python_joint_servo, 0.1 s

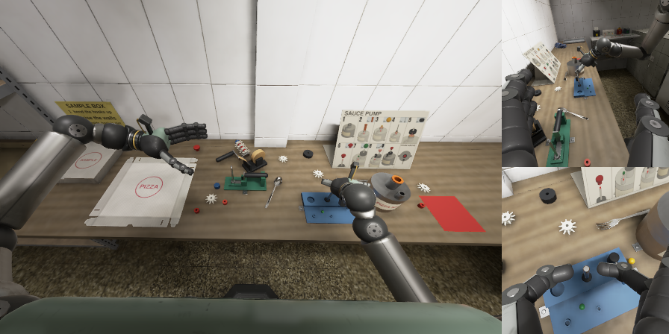R joints -10 31 -7 131 11 -78 120, 524 -343 1006, 68 -26 -69, -32 -95 4, 27, tips 0 -23 129, 23 101 131, 0 21 131, -23 102 129. L joints 38 59 -26 101 -64 51 124, 493 171 1218, -7 -99 -14, -98 9 -15, 126, tips 0 76 145, 23 -74 147, 0 -74 147, -23 -74 147. Torso joints 836. Base. Camera 131 2 1559, 65 1 -76, 1 -100 0
right.servo_j([-0.178, 0.537, -0.126, 2.287, 0.196, -1.367, 2.092])
right.gripper.move(0.027)
right.move_thumb(0.000, -0.023, 0.129)
right.move_index(0.023, 0.101, 0.131)
right.move_middle(0.000, 0.021, 0.131)
right.move_ring(-0.023, 0.102, 0.129)
left.servo_j([0.670, 1.034, -0.455, 1.756, -1.124, 0.891, 2.166])
left.gripper.move(0.126)
left.move_thumb(0.000, 0.076, 0.145)
left.move_index(0.023, -0.074, 0.147)
left.move_middle(0.000, -0.074, 0.147)
left.move_ring(-0.023, -0.074, 0.147)
torso.move(0.836)
base.move(0.000, 0.000, 0.000)

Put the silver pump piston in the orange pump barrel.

right.servo_j([-0.185, 0.525, -0.118, 2.270, 0.192, -1.345, 2.083])
right.move_index(0.023, 0.103, 0.128)
